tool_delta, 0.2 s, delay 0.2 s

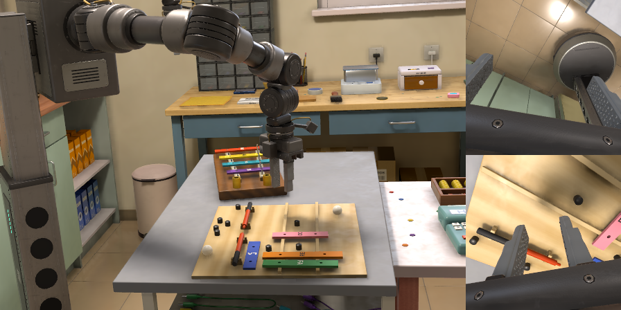R 87 513 1541, -1 100 0, 59 0 -81, 37. L -217 258 2341, 0 100 0, 13 0 -99, 110. Base. Camera 1413, -2 27 96, 100 7 0

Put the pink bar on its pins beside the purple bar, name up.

R478551509500500535500 L500500500 B500500500
